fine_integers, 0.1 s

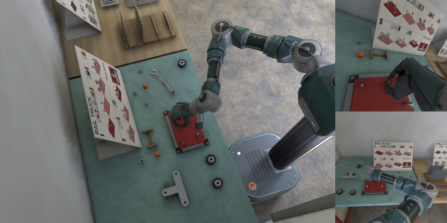R 546 -162 61, 8 13 -99, 85 -52 0, 10, tips 15 24 124, 16 54 126, 6 44 65, -10 42 58, -21 41 53. Base. Camera 730 291 1245, -12 -40 -91, -96 29 0
54646,-16239,6076,-26731,-14997,-2059,1001,1469,2428,12405,1622,5421,12573,636,4436,6531,-965,4170,5829,-2123,4055,5299,0,0,0

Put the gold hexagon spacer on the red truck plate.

54590,-16173,5615,-26727,-15001,-2047,0,1554,3035,12299,1726,4789,12364,635,4436,6545,-969,4217,5796,-2119,4083,5271,-3,2,0
